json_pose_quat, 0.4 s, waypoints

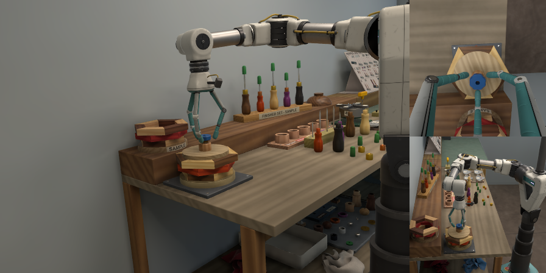R 556 -62 152, 0 0 -100, 81 58 0, 50, tips 0 -32 200, 27 16 200, -27 16 200. Base. Camera 78 956 403, 41 -88 -22, -91 -41 -7
{"arm": {"position": [0.556, -0.062, 0.152], "rotation": [0.002, -0.458, -0.889, 0.000], "gripper": 0.050, "thumb": [0.000, -0.032, 0.200], "index": [0.027, 0.016, 0.200], "middle": [-0.027, 0.016, 0.200]}, "base": [0.000, 0.000, 0.000]}

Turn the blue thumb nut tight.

{"arm": {"rotation": [0.002, -0.439, -0.899, 0.001], "gripper": 0.043, "thumb": [0.000, -0.026, 0.200], "index": [0.022, 0.013, 0.200], "middle": [-0.023, 0.013, 0.200]}}
